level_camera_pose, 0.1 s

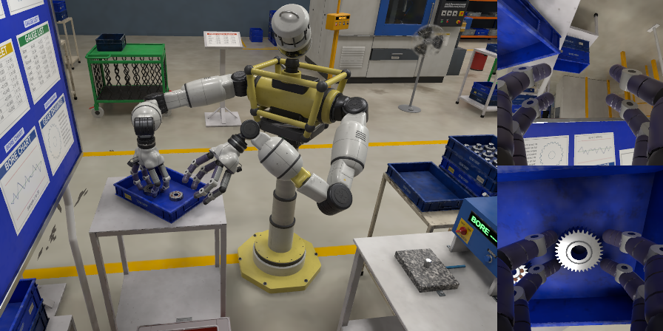R -452 1031 1566, 0 100 0, -80 0 59, 76, tips 30 -50 235, 29 52 235, -29 51 235, -29 -51 235. L -188 865 1313, -64 67 -37, 50 0 -87, 99, tips 29 63 235, 29 -62 235, -29 -63 235, -29 63 235. Camera 1063, 2 49 87, 100 -4 0
R387758641500600500420500559076t500500500i500500500m500500500r500500500 L453716578436567463550500413099t500500500i500500500m500500500r500500500

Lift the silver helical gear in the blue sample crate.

R387757642500600500420500559077i500501500r500499500 L453716578436567463550500413100r500500501
